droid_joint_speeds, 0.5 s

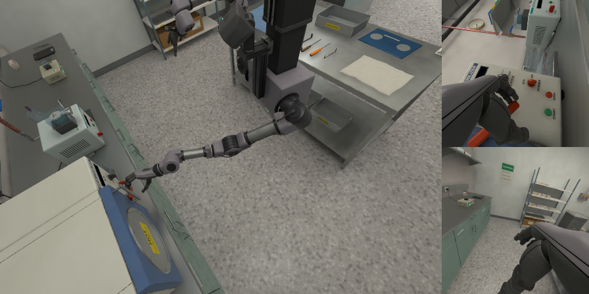R joints 13 146 107 -81 82 -64, 384 -471 1334, 38 -13 -92, -9 -99 11, 96, tips 15 -12 123, 26 105 124, 5 106 125, -16 106 122, -40 102 103. L joints 55 -17 42 -38 -20 -14, 847 95 1047, 74 35 -57, -65 58 -49, 58, tips 15 -12 124, 24 -85 125, 5 -85 125, -14 -82 122, -36 -83 109. Torso joints 415. Base. Camera 516 643 1925, -13 -53 -84, -90 41 -12

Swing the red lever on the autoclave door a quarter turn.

[0.00, 0.00, 0.00, 0.00, 0.00, 0.00, 0.00, 0.000, 0.000, 0.000, 0.000, 0.000, 0.000, 0.000, 0.000, 0.000, 0.000, 0.000, 0.000, 0.000, 0.000, 0.000, -0.01, 0.01, -0.08, -0.32, -0.07, -0.41, 0.56, 0.000, 0.000, 0.000, 0.000, 0.007, 0.001, 0.000, 0.006, 0.000, 0.000, 0.000, 0.000, 0.000, 0.000, 0.000, 0.000, 0.000, 0.000, 0.000]
